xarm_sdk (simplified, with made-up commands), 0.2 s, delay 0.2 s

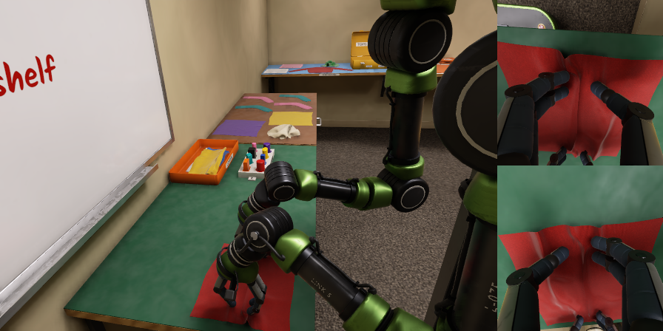R 400 -107 25, -2 -1 -100, -100 4 1, 29, tips 0 -24 146, 12 23 147, -12 23 147. L 401 69 22, -1 0 -100, 100 -2 -1, 28, tips 0 23 145, 12 -22 146, -12 -22 146. Base. Camera 250 513 614, 22 -86 -46, -97 -22 -6
right.set_servo_cartesian([399.7, -107.5, 24.5, 179.1, -0.4, -92.2])
right.set_gripper_position(197)
right.move_thumb(0.0, -23.6, 145.6)
right.move_index(11.5, 22.5, 146.6)
right.move_middle(-11.5, 22.9, 147.0)
left.set_servo_cartesian([401.2, 68.8, 22.5, -179.2, 0.1, 89.0])
left.set_gripper_position(186)
left.move_thumb(0.0, 22.7, 145.1)
left.move_index(11.5, -22.1, 146.2)
left.move_middle(-11.5, -22.0, 146.4)
base.move(0.0, 0.0, 0.0)

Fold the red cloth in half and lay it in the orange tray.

right.set_servo_cartesian([399.5, -107.6, 18.6, 179.2, -0.3, -92.2])
right.set_gripper_position(199)
right.move_thumb(0.0, -24.1, 145.5)
right.move_index(11.5, 22.9, 146.6)
right.move_middle(-11.5, 23.0, 146.9)
left.set_servo_cartesian([401.1, 68.6, 16.9, -179.2, 0.1, 89.0])
left.set_gripper_position(187)
left.move_thumb(0.0, 22.3, 145.1)
left.move_index(11.5, -22.2, 146.1)
left.move_middle(-11.5, -21.5, 146.3)
base.move(0.0, -0.1, 0.0)
